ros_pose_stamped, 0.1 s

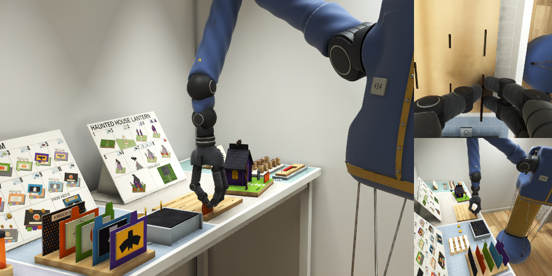R 364 -584 36, -4 5 -100, -59 81 6, 0, tips 0 -12 177, 15 10 178, -15 10 178. Base. Camera 1143 1126 551, -41 -90 -17, -91 41 0
pose: {position: {x: 0.3644, y: -0.5835, z: 0.0363}, orientation: {x: 0.310, y: -0.950, z: -0.029, w: 0.013}}
gripper: {position: 0.0000}
thumb: {thumb_x: 0.0000, thumb_y: -0.0119, thumb_z: 0.1767}
index: {index_x: 0.0152, index_y: 0.0098, index_z: 0.1785}
middle: {middle_x: -0.0152, middle_y: 0.0100, middle_z: 0.1785}
base: {forward: 0.0000, left: 0.0000, turn_left: 0.000}

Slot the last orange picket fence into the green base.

pose: {position: {x: 0.3648, y: -0.5833, z: 0.0457}, orientation: {x: 0.310, y: -0.950, z: -0.029, w: 0.013}}
thumb: {thumb_x: 0.0000, thumb_y: -0.0039, thumb_z: 0.1727}
index: {index_x: 0.0152, index_y: 0.0028, index_z: 0.1755}
middle: {middle_x: -0.0152, middle_y: 0.0030, middle_z: 0.1755}
